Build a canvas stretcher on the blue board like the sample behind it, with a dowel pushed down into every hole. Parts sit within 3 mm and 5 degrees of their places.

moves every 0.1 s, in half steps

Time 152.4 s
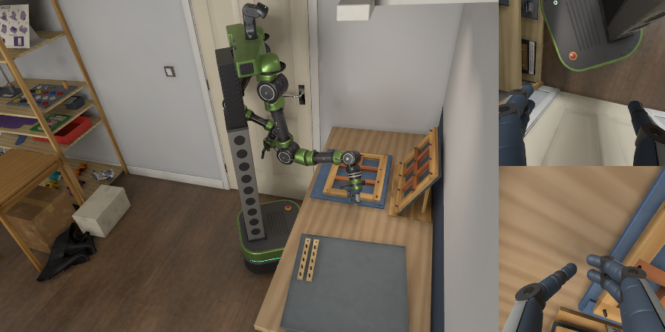C537 R586833592498600503483497599013t500484646i512515647m488514646e513791654 L489880769507600498404507526126t500575645i512426647m488426647e434774786

R390498388496518498500
R389500390496518498500
R387500389497516501500
R387500389497516501500
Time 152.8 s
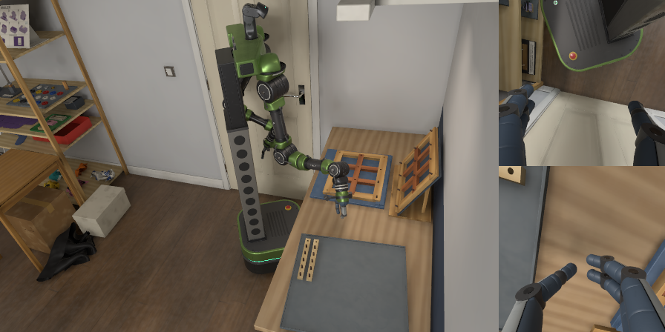C537 R567833572499600502494498600013t500484646i512515647m488514646e509791652 L489880769507600498404507526126t500575645i512426647m488426647e434774786

R388500387497516501500
R390500388496516498500
R392500389496516498500
R395504393498516499500
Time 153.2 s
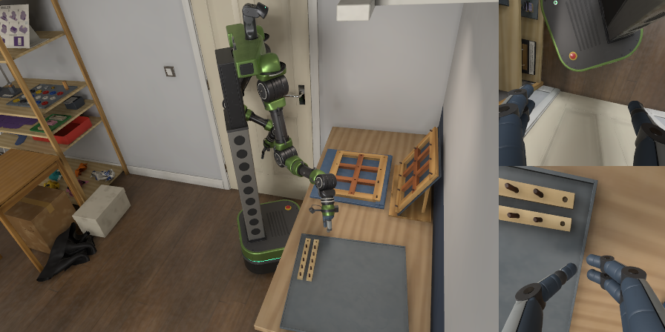C537 R547834552500600501503499600013t500484646i512515647m488514646e509790645 L489880769507600498404507526126t500575645i512426647m488426647e434774786

R402510401497516501500
R428526429497512501500
R456538458
R481534484
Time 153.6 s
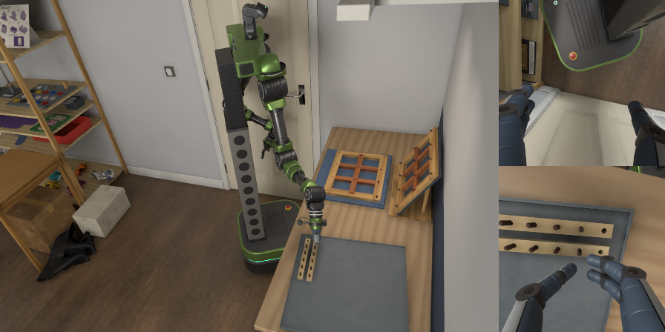C537 R533838538500600501511499599013t500484646i512515647m488514646e509789637 L489880769507600498404507526126t500575645i512426647m488426647e434774786

hold
hold
hold
hold
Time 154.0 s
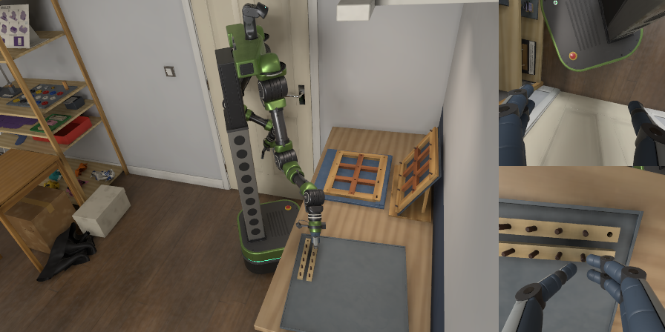C537 R533840537500600500511500599013t500484646i512515647m488514646e509789637 L489880769507600498404507526126t500575645i512426647m488426647e434774786

hold
hold
R503498504
hold
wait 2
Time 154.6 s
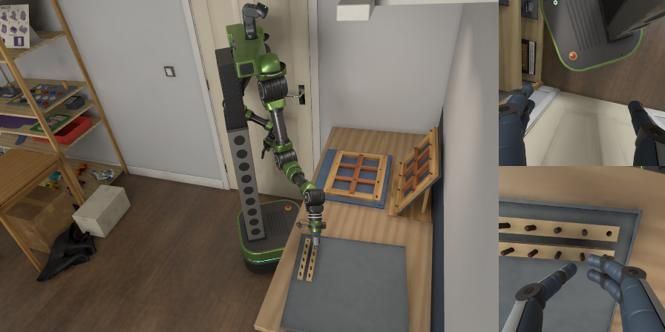C537 R533840537500600500511500599013t500484646i512515647m488514646e509789637 L489880769507600498404507526126t500575645i512426647m488426647e434774786

R500500500
hold
R499504502
R499512502
R498520504500502500500
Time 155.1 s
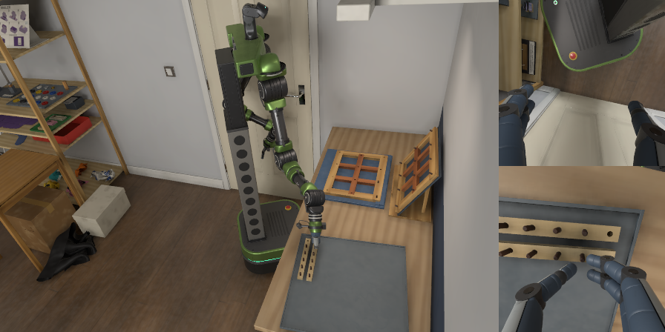C537 R533841537500600500511500599013t500484646i512515647m488514646e509789637 L489880769507600498404507526126t500575645i512426647m488426647e434774786

R497524501
R497520501
hold
hold
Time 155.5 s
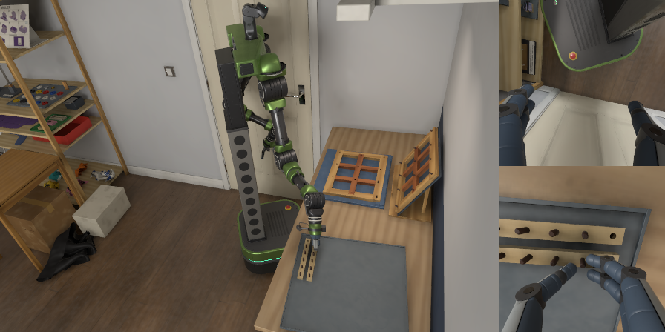C537 R533845537500600500512500599013t500484646i512515647m488514646e509789637 L489880769507600498404507526126t500575645i512426647m488426647e434774786

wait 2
Rt500506500i500495500m500496501
hold
Rt500506499i500495500m500495500
Rt500506500i500494500m500494500
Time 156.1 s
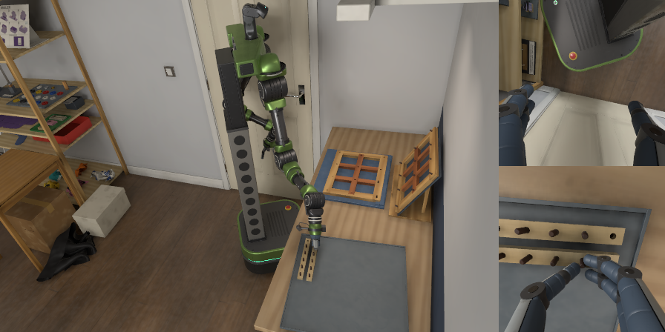C537 R533845537500600500512500599003t500490646i512511647m488510647e509789637 L489880769507600498404507526126t500575645i512426647m488426647e434774786

R501490503i500494500m500494500
R501478503t500502499i500498499m500499499
R501462503t500504497i500495497m500498498
R501450503t500507496i500493496m500497498
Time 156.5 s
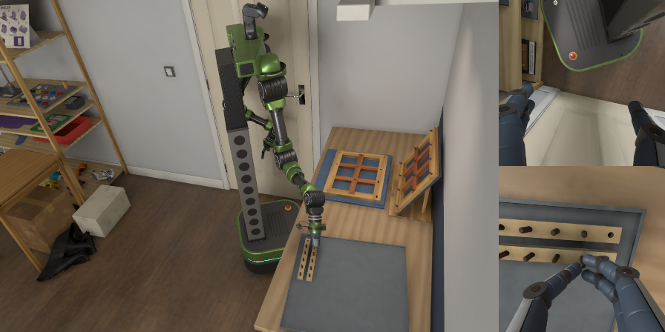C537 R533842537500600500512500599000t500492646i512510647m488506646e509789638 L489880769507600498404507526126t500575645i512426647m488426647e434774786

R514440518500498500500
R536434544500494500500i500492497m500497499
R565444576502490501500
R586464602502488501500
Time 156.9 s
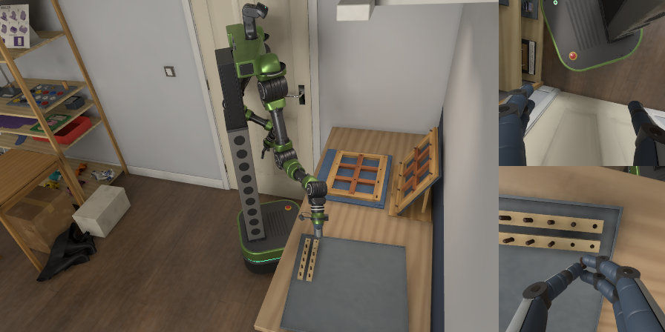C537 R538831544500600500509500600000t500493645i512510647m488504645e509790641 L489880769507600498404507526126t500575645i512426647m488426647e434774786

R600484618502486501500
R604496624502486501500
R606500625504486500500
R606500625504486500500
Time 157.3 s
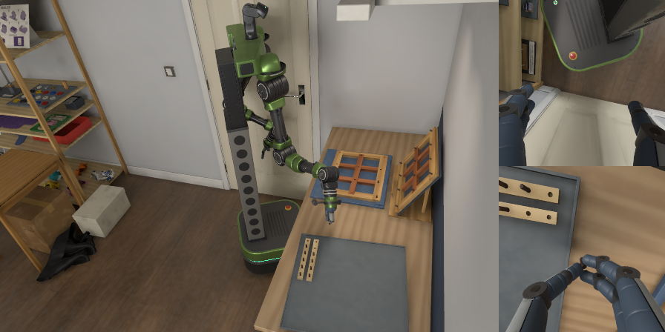C537 R556829564499600500501500600000t500493645i512510647m488504645e508791651 L489880770507600498404507526126t500575645i512426647m488426647e434774786

R606500625504486500500
R606500625502486501500
R606500625502486501500
R606500625502486501500
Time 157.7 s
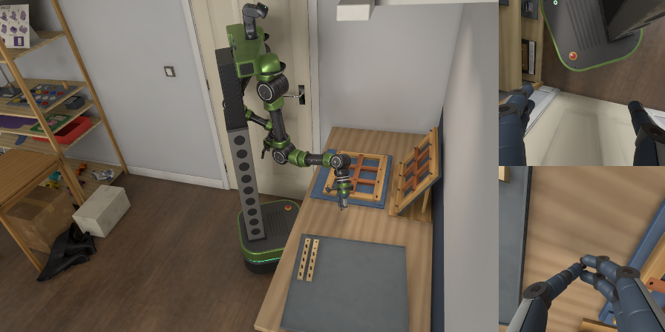C537 R575830586498600501492499600000t500493645i512510647m488504645e508792656 L489880769507600498404507526126t500575645i512426647m488426647e434774786

R606500624504484500500
R606500624504484500500
R606500624504486500500
R608498624502486501500
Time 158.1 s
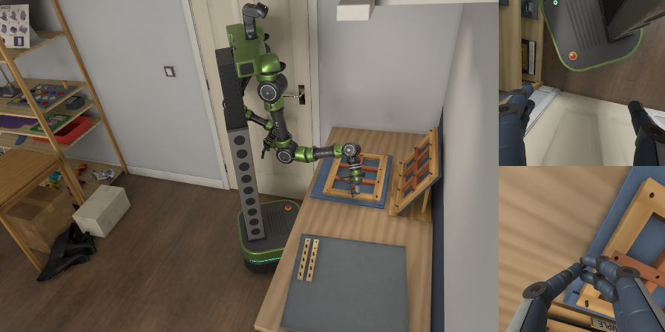C537 R593830608497600502483497599000t500493645i512510647m488504645e513791656 L489880769507600498404507526126t500575645i512426647m488426647e434774786

R607498626503486499500
R607498626503486499500
R606500625504486500500
R606498624502486501500
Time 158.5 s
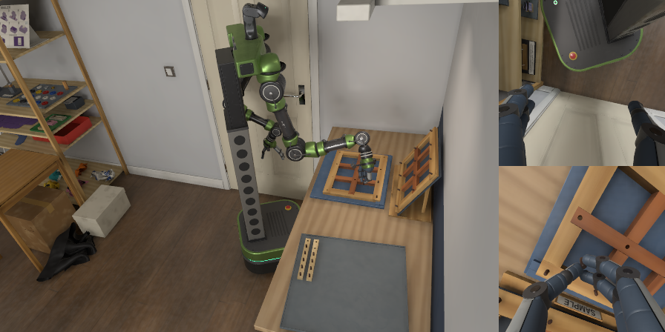C537 R612830630497600503475496597000t500493645i512510647m488504645e525789658 L489880770507600498404507526126t500575645i512426647m488426647e434774786

R605498623502486501500
R605498623503484499500
R605498623504484500500
R601498621503486499500
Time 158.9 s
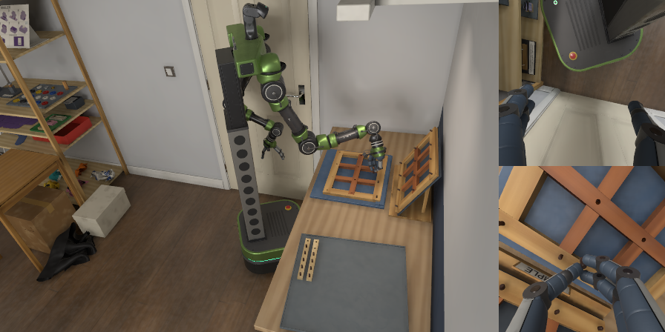C537 R631830652496600503466495594000t500493645i512509647m488504645e541783663 L489880770507600498404507526126t500575645i512426647m488426647e434774786

R587502605503488499500
R564510578503492499500
R537512547503494499500i500491496
R516508521
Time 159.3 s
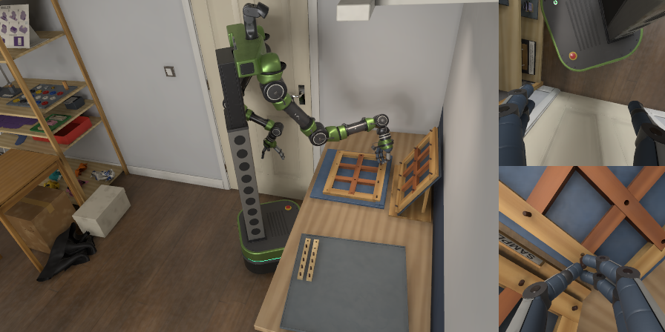C537 R644831667495600504461494592000t500493645i512509647m488504645e554776669 L489880770507600498404507526126t500575645i512426647m488426647e434774786

hold
hold
hold
hold
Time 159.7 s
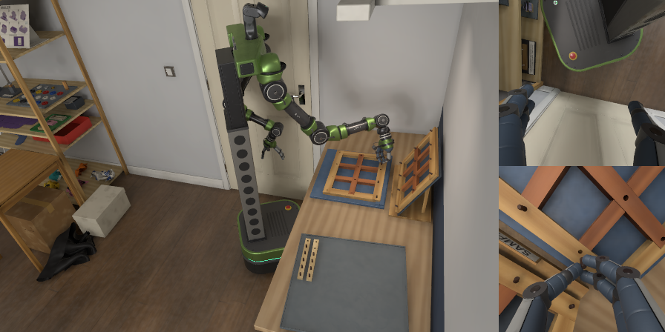C537 R645832668495600505460494591000t500493645i512509647m488504645e555775669 L489880770507600498404507526126t500575645i512426647m488426647e434774786

hold
R497500496
hold
hold
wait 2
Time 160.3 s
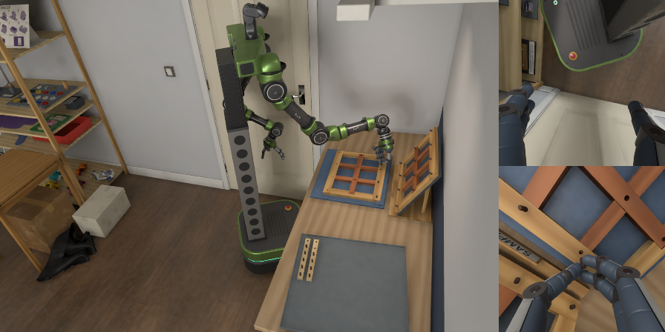C537 R645832668495600505460494591000t500493645i512509647m488504645e554775669 L489880770507600498404507526126t500575645i512426647m488426647e434774786

R496514498501500503500
R497528496504500506500
R497534496
R499528497503500504500
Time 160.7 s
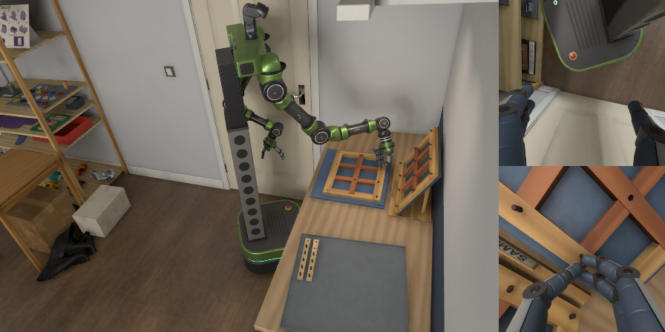C537 R644836667492600506460491591000t500493645i512509647m488504645e556775668 L489880770507600498404507526126t500575645i512426647m488426647e434774786

R498524499
R498518499502500501500
R498512499
hold
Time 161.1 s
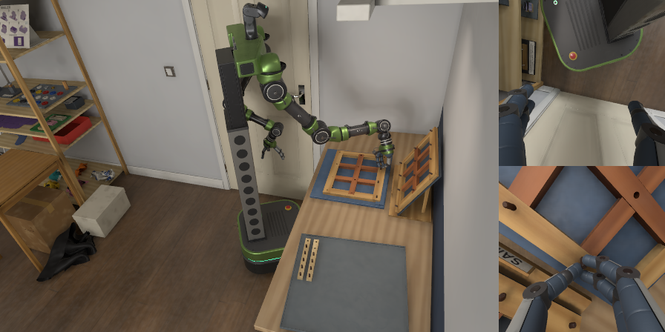C537 R644839667492599507460490591000t500493645i512509647m488504645e556774668 L489880770507600498404507526126t500575645i512426647m488426647e434774786

hold
hold
R497506501
R497512501
R497516501
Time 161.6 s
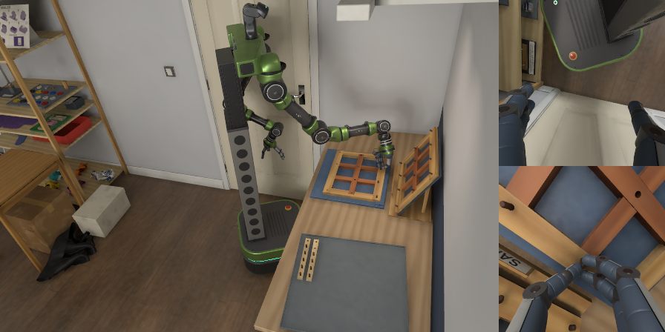C537 R644841667491599507460490591000t500493645i512509647m488504645e556774668 L489880770507600498404507526126t500575645i512426647m488426647e434774786

R499516502
hold
hold
R498502499
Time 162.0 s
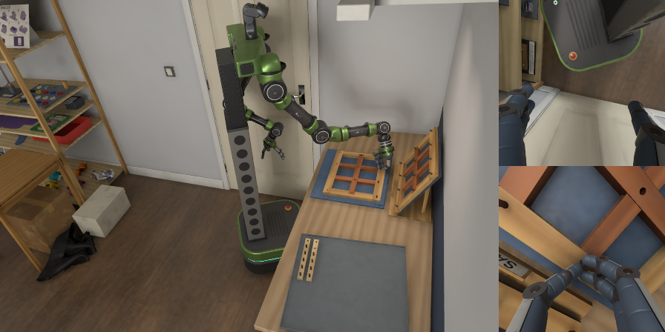C537 R644843668492599507460490591000t500493645i512509647m488504645e557774668 L489880770507600498404507526126t500575645i512426647m488426647e434774786

hold
hold
Rt500503499i500493497
Rt500501500i500497499m500499500
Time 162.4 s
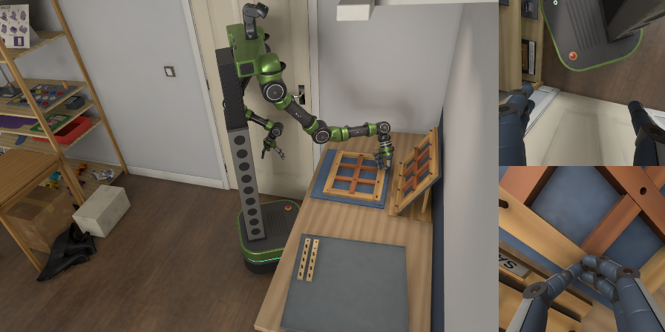C537 R644843668492599507460491591000t500494645i512509647m488504645e557774668 L489880770507600498404507526126t500575645i512426647m488426647e434774786

Rt500499500i500501500m500501500
Rt500497500i500502500m500502500
Rt500496500i500503500m500504500
Rt500494500i500503499m500505500
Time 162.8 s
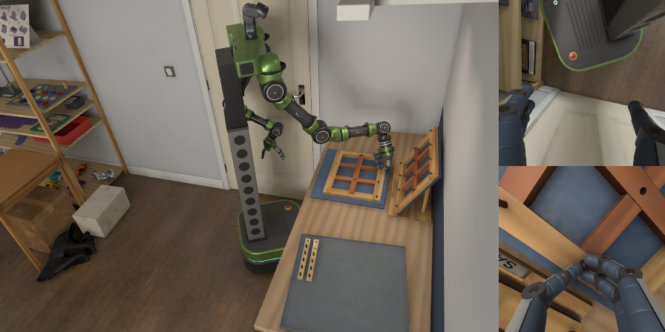C537 R644843668492599507460490591000t500493644i512512647m488506645e557774668 L489880770507600498404507526126t500575645i512426647m488426647e434774786

Rt500491501i500504499m500507501
Rt500490502i500502500m500506501
R496498498t500491502m500505501
R496486498t500492502i500499500
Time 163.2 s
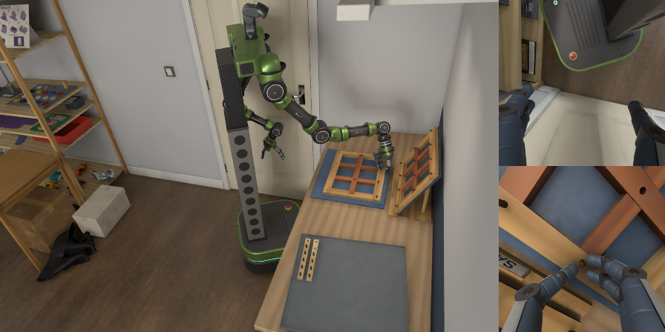C537 R644843668492599507460490591011t500486644i512515647m488512646e557774668 L489880770507600498404507526126t500575645i512426647m488426647e434774786

R495470496t500493503i500499500
R484450483500504500500t500498502
R464442464500508500500t500503500
R433456432498514499500
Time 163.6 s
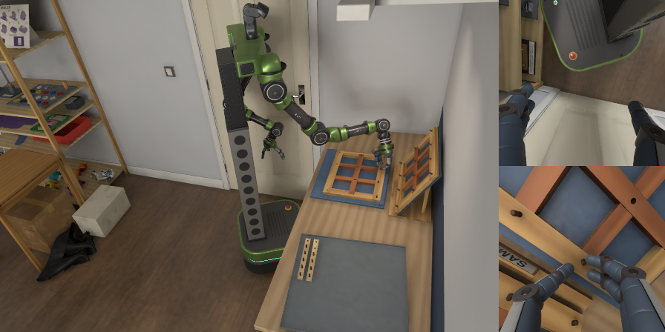C537 R642836665492599507462491592016t500481647i512515647m488514646e554776667 L489880770507600498404507526126t500575645i512426647m488426647e434774786

R408476406498520499500t500503499
R392494389496524498500t500502499
R387498385497526501500
R386500384497526501500
